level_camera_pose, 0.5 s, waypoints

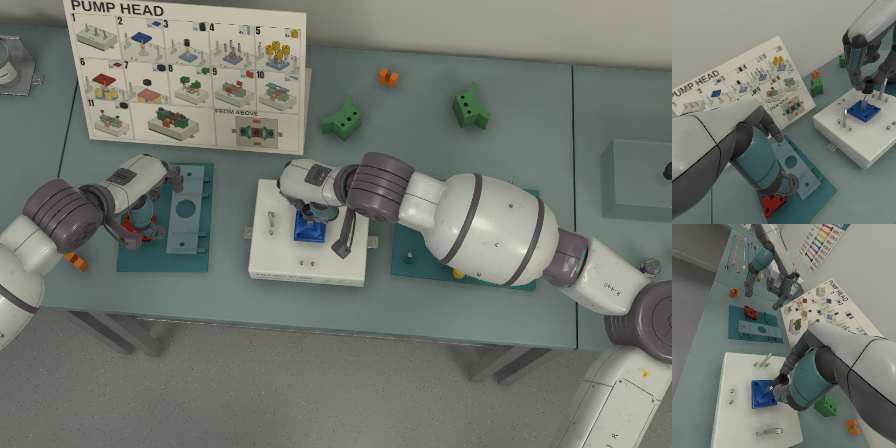R -36 1273 454, 0 100 0, -83 0 56, 7, tips 22 38 152, 24 75 155, 9 55 78. L -279 1283 457, 20 98 -6, -32 0 -95, 43, tips 21 -15 153, 21 -101 154, 8 -55 93. Base. Camera 1437, 1 95 32, 100 -1 0
R491818363500600500417500556007t500500500i500500500m500500500 L430821364520598494468500405043t500500500i500500500m500500500 B500500500

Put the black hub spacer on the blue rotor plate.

R491825363499600499417499556000t500506499i501493498
